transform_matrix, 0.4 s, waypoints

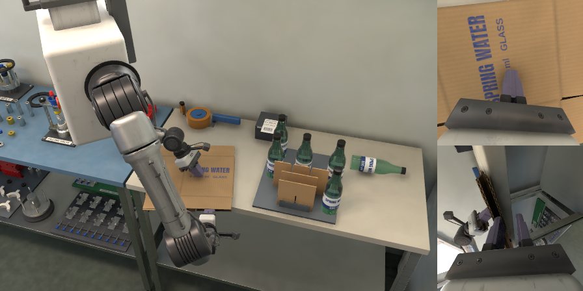R 275 -106 858, 41 84 -35, -15 -32 -94, 24. L 303 86 892, 38 -36 -85, -70 -72 -1, 0. Base. Camera -27 -1029 2039, 27 71 -66, 93 -37 -3
right matrix: 0.901 -0.150 0.406 0.275 -0.433 -0.318 0.843 -0.106 0.002 -0.936 -0.351 0.858; gripper: 0.024
left matrix: 0.607 -0.696 0.384 0.303 -0.594 -0.718 -0.363 0.086 0.528 -0.008 -0.849 0.892; gripper: 0.000
base: 0.000 0.000 0.000

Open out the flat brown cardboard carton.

right matrix: 0.901 -0.029 0.433 0.281 -0.434 -0.059 0.899 -0.093 0.000 -0.998 -0.065 0.858
left matrix: 0.617 -0.696 0.366 0.300 -0.597 -0.718 -0.358 0.085 0.512 0.002 -0.859 0.887
base: 0.000 0.000 0.001
